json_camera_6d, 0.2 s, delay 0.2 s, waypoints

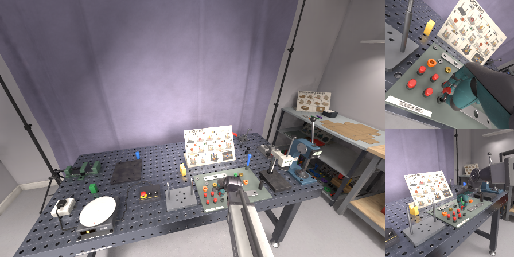R 171 395 948, 0 89 46, -8 -46 88, 10, tips 15 35 122, 24 60 122, 6 59 122, -8 29 66, -17 30 57. Base. Camera 1720, 0 -88 -47
{"arm": {"position": [0.171, 0.395, 0.948], "rotation": [-0.996, 0.040, -0.075, -0.085, -0.463, 0.882], "gripper": 0.010, "thumb": [0.015, 0.035, 0.122], "index": [0.024, 0.060, 0.122], "middle": [0.006, 0.059, 0.122], "ring": [-0.008, 0.029, 0.066], "little": [-0.017, 0.030, 0.057]}, "base": [0.000, 0.000, 0.000]}

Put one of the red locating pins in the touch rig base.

{"arm": {"position": [0.091, 0.391, 0.912], "rotation": [-0.997, 0.034, -0.067, -0.076, -0.462, 0.884], "gripper": 0.000, "thumb": [0.017, 0.050, 0.116], "index": [0.023, 0.052, 0.120], "middle": [0.006, 0.052, 0.120], "ring": [-0.008, 0.029, 0.063], "little": [-0.016, 0.031, 0.057]}, "base": [0.000, 0.000, 0.000]}
